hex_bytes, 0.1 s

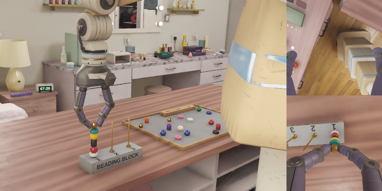R -113 284 822, 0 100 0, -82 0 -57, 10, tips 0 -13 146, 0 14 146. L -259 103 442, 0 100 0, 35 0 94, 126, tips 0 75 146, 0 -74 147. Base. Camera 410, 1 25 97, 100 -4 0

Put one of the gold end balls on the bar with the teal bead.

7FA8007FB7E87FEAA8FFF800800800800800800800800800800800800000800800800800800800800800800
